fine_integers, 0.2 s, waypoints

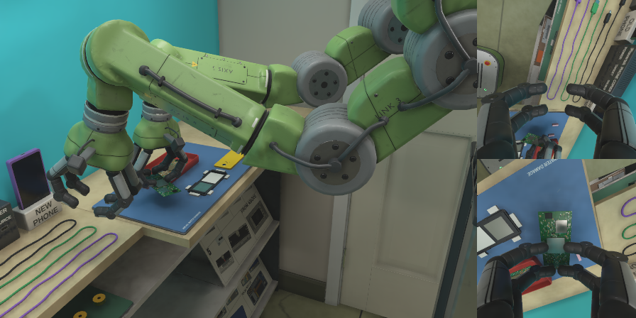R 523 69 899, 15 2 -99, 39 92 8, 20, tips 19 -18 131, 18 18 131, -18 9 127, -18 -9 127. L 476 293 977, 32 8 -95, 90 28 32, 25, tips 18 21 131, 18 -21 131, -18 -20 131, -18 21 131. Camera 13 702 1325, 40 -81 -43, -90 -43 -2
52261,6863,89881,6141,29382,733,1970,1851,-1815,13100,1842,1755,13085,-1842,865,12748,-1842,-921,12727,47551,29334,97655,17297,23351,3707,2541,1842,2071,13071,1842,-2070,13081,-1842,-2040,13074,-1842,2090,13084

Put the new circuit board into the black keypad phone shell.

50477,4634,90575,-1356,28187,1783,449,1850,-1025,12695,1842,548,12575,-1842,538,12659,-1842,-710,12661,47540,29314,97643,17321,23384,3673,2542,1842,2070,13069,1842,-2077,13082,-1842,-2037,13065,-1842,2099,13119
